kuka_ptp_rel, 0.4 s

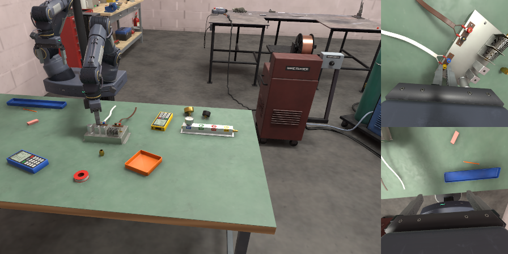R joints 92 -51 102 87 30 86 10, 376 30 260, 0 0 -100, 0 -100 0, 110. L joints -1 49 -19 67 -7 62 108, 588 317 57, 0 1 -100, 89 45 0, 9. Torso joints 516. Base. Camera 1637 842 697, -85 -7 -52, -10 99 3

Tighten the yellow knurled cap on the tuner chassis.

L: PTP_REL {A1 4.84, A2 -1.54, A3 8.98, A4 1.25, A5 -7.43, A6 0.18, A7 -39.13}
L: GRIP(0.0)
